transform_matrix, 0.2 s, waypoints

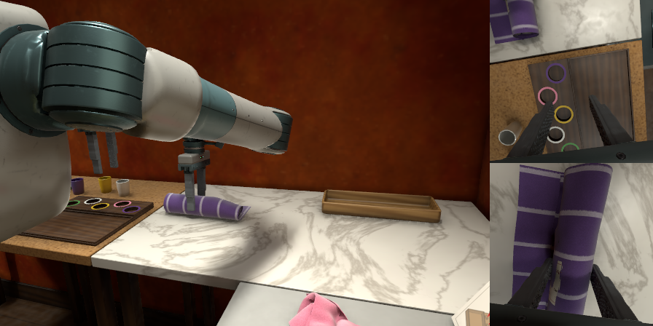R 636 -61 37, -9 0 -100, -100 1 9, 63. L 544 191 172, 0 0 -100, -100 0 0, 60. Base. Camera -255 -530 422, 92 31 -25, 31 -95 -4
right matrix: -0.010 -0.996 -0.088 0.636 -1.000 0.011 -0.004 -0.061 0.005 0.088 -0.996 0.037; gripper: 0.063
left matrix: -0.004 -1.000 0.000 0.544 -1.000 0.004 -0.004 0.191 0.004 0.000 -1.000 0.172; gripper: 0.060
base: 0.000 0.000 0.000

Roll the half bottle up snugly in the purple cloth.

right matrix: -0.009 -0.956 -0.292 0.619 -1.000 0.010 -0.002 -0.060 0.005 0.292 -0.956 0.037; gripper: 0.053
left matrix: -0.004 -1.000 0.000 0.544 -1.000 0.004 -0.005 0.191 0.005 0.000 -1.000 0.172
